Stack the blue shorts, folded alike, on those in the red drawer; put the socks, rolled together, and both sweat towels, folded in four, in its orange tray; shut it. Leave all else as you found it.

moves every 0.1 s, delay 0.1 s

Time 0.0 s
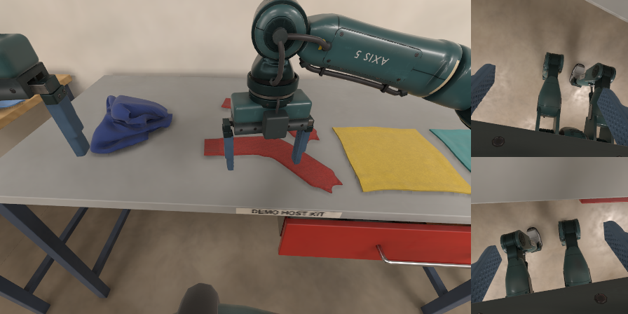C541 R509571325500600500599500513110e581533313 L432548302500600500599500514110e376506254 E492541

hold
E509499
E532496
E564492
E596489
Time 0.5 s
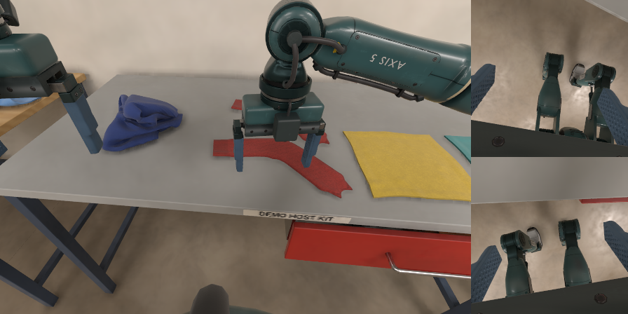C540 R521572323500600500600500502110e591534303 L441548309500600500600500502110e380507268 E499541

E621486
E635484
E636484
E623485
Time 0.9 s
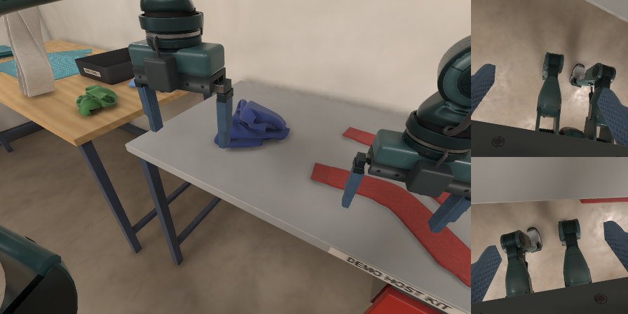C536 R567573295500600500586500449110e616535241 L492549326500600500586500449110e419508323 E531537

E598488
E563493
hold
hold
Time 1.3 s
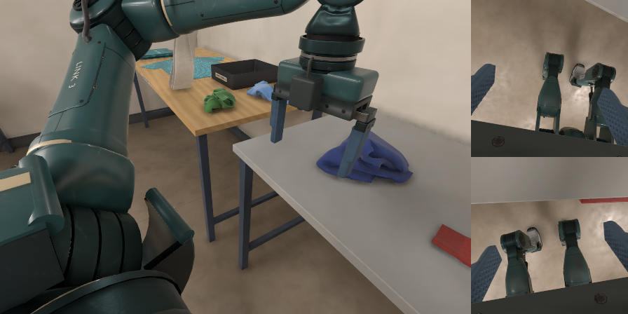C534 R586574267500600500563500423110e613536200 L526550322500600500564500423110e456509344 E551535

hold
hold
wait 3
E492500
E472502
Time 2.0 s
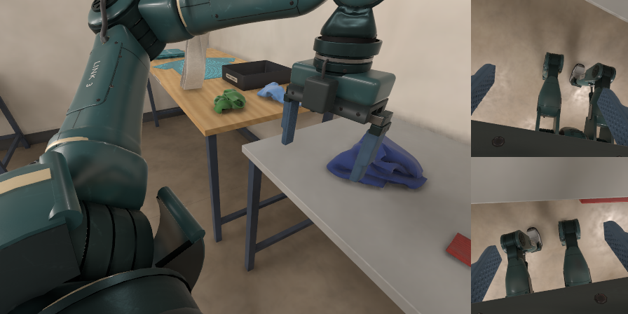C534 R586574267500600500563500422110e613536199 L526550321500600500563500423110e457509344 E551534

E444505
E414508
E386510
E364512
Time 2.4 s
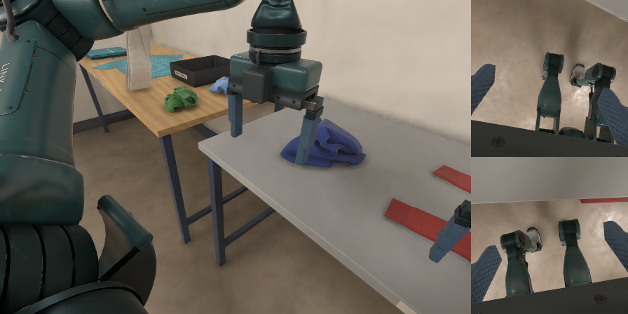C536 R569573293500600500584500446110e616535238 L495550326500600500585500447110e422508325 E532536

E349514
E341515
E341515
E348514
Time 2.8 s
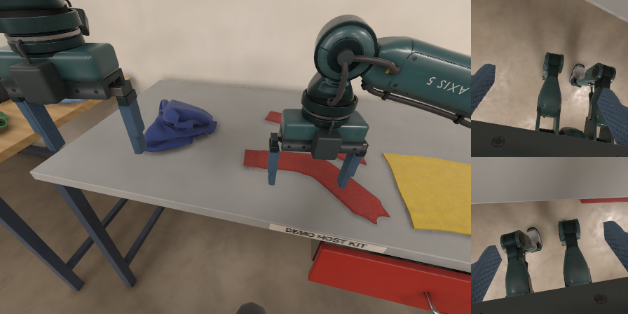C539 R511572324500600500599500512110e583534312 L433548303500600500599500513110e377507256 E493540

E364512
E386510
E415508
E447505
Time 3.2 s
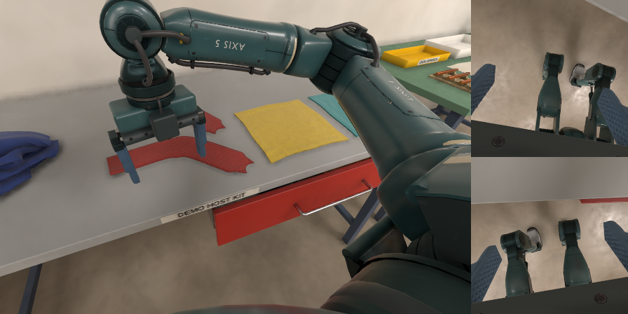C542 R459571318500600500579500561110e527533344 L403547260500600500579500562110e380506191 E462543

hold
hold
hold
hold
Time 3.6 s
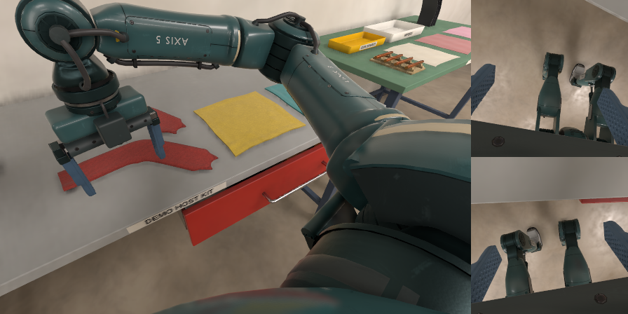C543 R451571315500600500573500568110e517533347 L401547251500600500573500569110e384506180 E457543

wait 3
E512509
E539528
E571551
E596568
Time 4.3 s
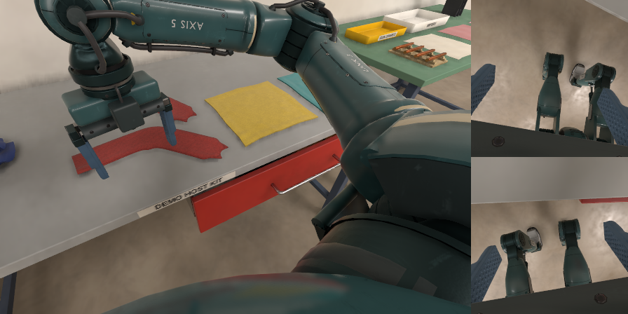C548 R463569321500600500582500558110e532531344 L405545265500600500581500558110e378504197 E465549

E602572
E587562
E555539
hold
